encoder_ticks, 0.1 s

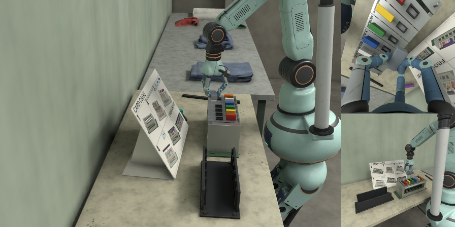R joints -17 -1 124 -3 51 13, 327 98 1052, -2 -1 -100, 99 12 -2, 17, tips 0 -23 145, 5 12 140, -5 12 139. Torso joints 284. Base. Camera 378 1618 1668, 7 -90 -42, -100 -8 1
1853,2042,3457,2009,2627,2191,17,0,-23,145,5,12,140,-5,12,139,284,0,0,2048

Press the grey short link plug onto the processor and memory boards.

1791,2035,3478,2009,2618,2316,38,0,20,112,-27,-15,100,26,-15,101,284,0,0,2048
